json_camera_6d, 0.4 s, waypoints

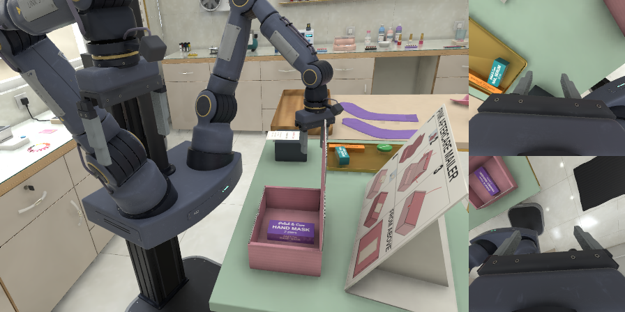R -156 -24 515, 7 89 45, -56 41 -72, 110. L 245 -28 1007, 7 89 45, -92 22 -31, 58. Base. Camera 545, -7 -89 -45
{"right": {"position": [-0.156, -0.024, 0.515], "rotation": [0.827, 0.197, -0.527, -0.558, 0.410, -0.721], "gripper": 0.110}, "left": {"position": [0.245, -0.028, 1.007], "rotation": [0.379, 0.391, -0.839, -0.923, 0.225, -0.312], "gripper": 0.058}, "base": [0.000, 0.000, 0.000]}

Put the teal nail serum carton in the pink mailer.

{"right": {"position": [-0.155, -0.024, 0.516], "rotation": [0.827, 0.197, -0.527, -0.558, 0.410, -0.722], "gripper": 0.110}, "left": {"position": [0.361, -0.054, 1.092], "rotation": [-0.081, 0.449, -0.890, -0.994, 0.029, 0.105], "gripper": 0.058}, "base": [0.000, 0.000, 0.000]}
